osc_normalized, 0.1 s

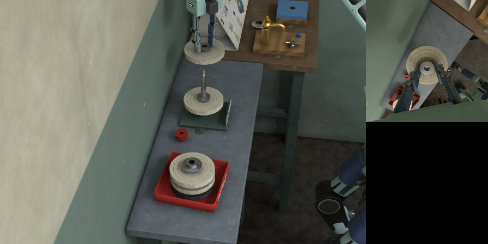R 598 -189 1090, 0 -1 -100, -78 -62 0, 42. Base. Camera 530 1445 2164, 7 -76 -65, -100 -6 -3

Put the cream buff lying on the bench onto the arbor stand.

[0.002, 0.127, 0.003, 0.000, 0.000, 0.000, 0.59, 0.000, 0.000, 0.000]
